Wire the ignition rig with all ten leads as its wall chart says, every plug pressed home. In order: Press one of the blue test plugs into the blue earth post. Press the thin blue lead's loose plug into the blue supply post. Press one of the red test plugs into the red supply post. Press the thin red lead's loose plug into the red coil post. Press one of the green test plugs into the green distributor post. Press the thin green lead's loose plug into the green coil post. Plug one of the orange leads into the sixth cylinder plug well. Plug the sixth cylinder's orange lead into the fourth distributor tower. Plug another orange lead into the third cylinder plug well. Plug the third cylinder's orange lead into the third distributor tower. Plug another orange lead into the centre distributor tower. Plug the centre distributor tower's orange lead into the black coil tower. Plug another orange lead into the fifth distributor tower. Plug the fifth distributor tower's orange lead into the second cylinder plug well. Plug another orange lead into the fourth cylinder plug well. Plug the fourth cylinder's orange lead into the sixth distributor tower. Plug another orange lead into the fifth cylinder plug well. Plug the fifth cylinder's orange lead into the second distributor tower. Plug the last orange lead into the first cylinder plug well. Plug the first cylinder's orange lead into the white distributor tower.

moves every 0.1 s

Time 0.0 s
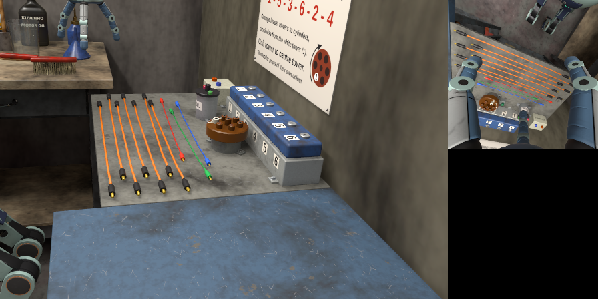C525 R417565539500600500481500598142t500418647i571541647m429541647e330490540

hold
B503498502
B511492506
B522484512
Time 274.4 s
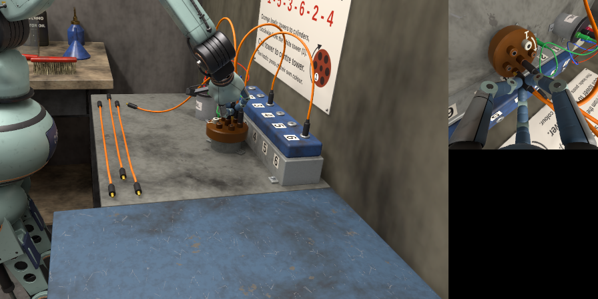C525 R514605538523573564531432567010t500490645i514504645m488506646e437500510

R501506496504500503500
R501508497m511495494
R500507499501500501500
R500506501
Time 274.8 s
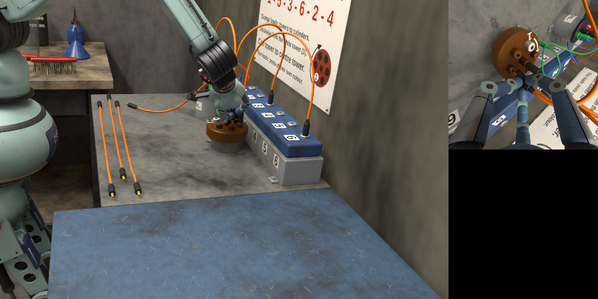C525 R515608537521572567532431564010t500490645i514504645m488506646e439503509

R501505501
R501504501
R500504500
hold
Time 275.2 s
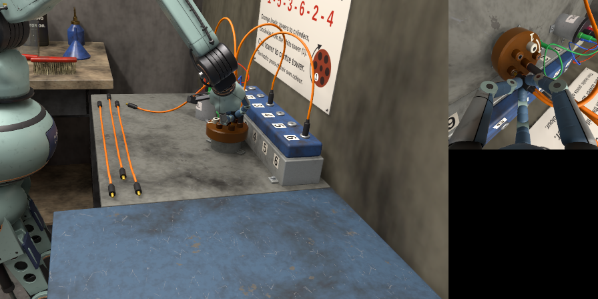C525 R515609537521571567532431564010t500490645i514504645m488506646e440504509

Ri487497494m512495494
Rt500505498i485496493m513494493
Rt500506497i484495491m515493491
Rt500507497i483495491m516492491
R500503500t500506497m515493491
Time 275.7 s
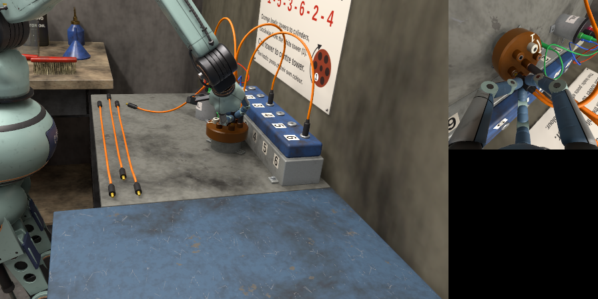C525 R515610537521571567532430564009t500491645i513504645m488506646e440504509

R500504500i484496492
R500505500t500505498i485496492m515493492
R500505500t500504498m514494492
Ri485496493
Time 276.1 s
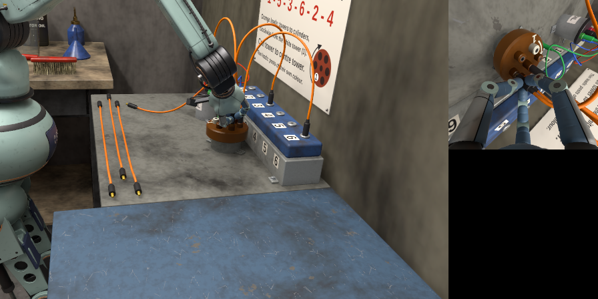C525 R515611537521571567532430564008t500491645i513504645m488506645e440505508

R500503501i486497493m513494493
Rt500503498
hold
Ri485496493
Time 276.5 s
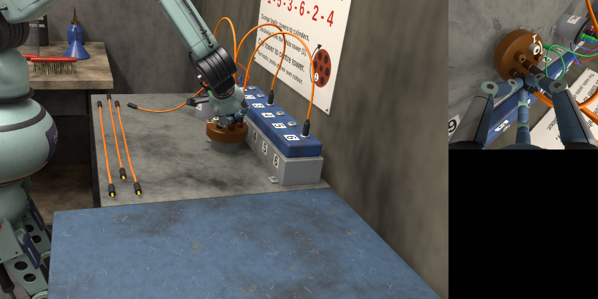C525 R515611537521571567532430564009t500491644i513505645m488506646e440505508

Rt500504498i484495491m515492491
Rt500505497i482494490m517491490
R500503501498500501500t500504498i486495493m513493493
R500501501492500503500t500501499i495499498m505498498
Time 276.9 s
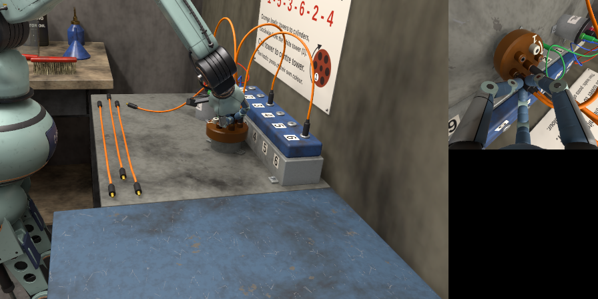C525 R515611537521572566533431565008t500492644i513505645m488506645e440505509

R500499502485500504500t500499500i501501500m499501500
R501494504482500505500t500496500i503502500m497502500
R501490505481500506500t500494501i504503500m496502500
R502487505481500506500t500491502i505505501m495503500
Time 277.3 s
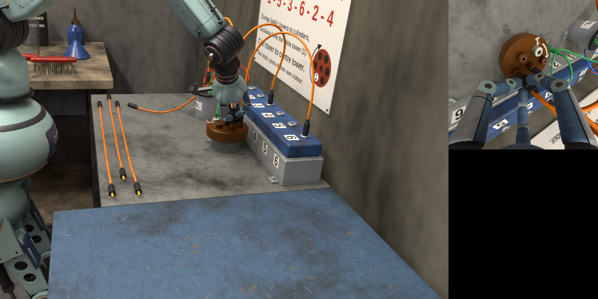C525 R515609538514587547537451579015t500488644i516506645m485508646e437500516

R501487506483500505500t500492502i504505501m497503501
R501493504489501503500i501503501
R501498501t500496501
hold
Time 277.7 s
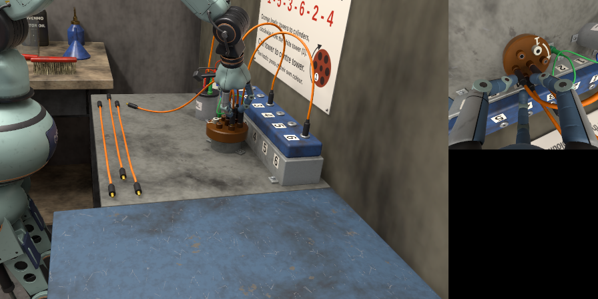C525 R515606539510594532540467586026t500480646i519510646m482511647e436498521

Rt500504500i496498500m504497500
hold
Ri496498500m505497500
Rt500504500i496498500m505497500
